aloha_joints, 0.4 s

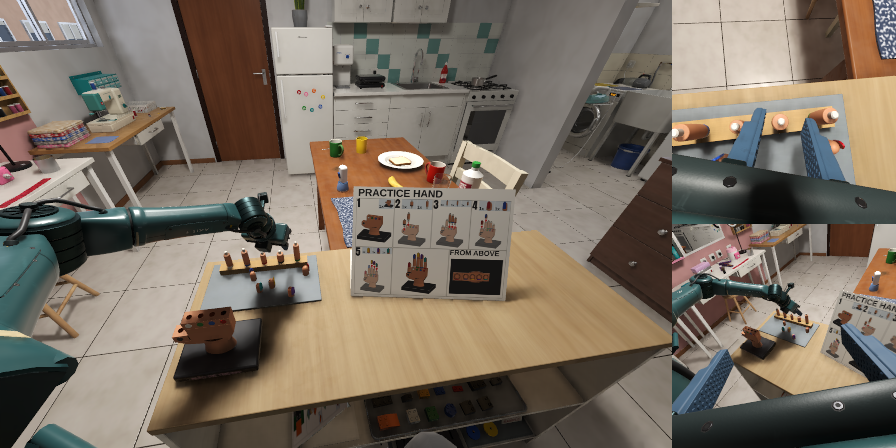R joints 53 68 3 139 -62 67 9, 299 -150 516, 42 84 -35, 90 -43 3, 110. L joints 76 56 -96 85 -123 50 52, 597 363 99, 51 9 -85, 15 -99 -1, 37. Torso joints 444. Base. Camera 113 27 587, 77 25 -59, 31 -95 0
[1.328, 0.971, -1.671, 1.485, -2.140, 0.881, 0.911, 0.34, 0.923, 1.183, 0.048, 2.418, -1.089, 1.177, 0.152, 1.00, 0.444, 0.000, 0.000, 0.000]

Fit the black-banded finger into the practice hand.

[1.314, 0.952, -1.671, 1.453, -2.147, 0.862, 0.910, 0.34, 0.923, 1.182, 0.048, 2.418, -1.089, 1.177, 0.151, 1.00, 0.444, 0.000, 0.000, 0.000]
